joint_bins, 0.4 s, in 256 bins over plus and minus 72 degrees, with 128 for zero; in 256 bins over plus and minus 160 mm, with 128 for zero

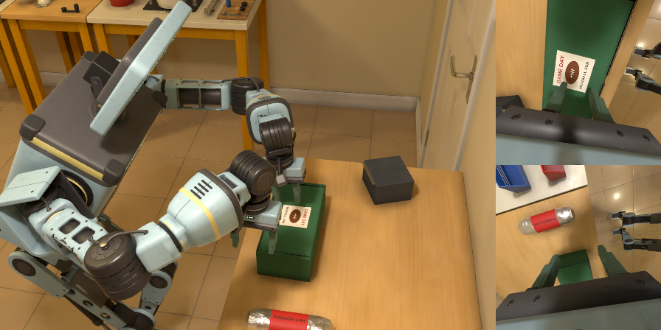R joints 142 39 -92 91 -73 102 -35, 534 -216 212, -4 0 -100, -100 3 4, 71. L joints 120 13 -75 83 79 -101 -24, 567 31 127, 13 0 -99, -99 3 -13, 42. Torso joints 332. Base. Camera 754 -1032 1132, -20 75 -63, 97 22 -5

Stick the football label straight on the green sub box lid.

130 128 126 128 129 127 128 164 128 115 124 109 129 133 123 98 127 128 128 128
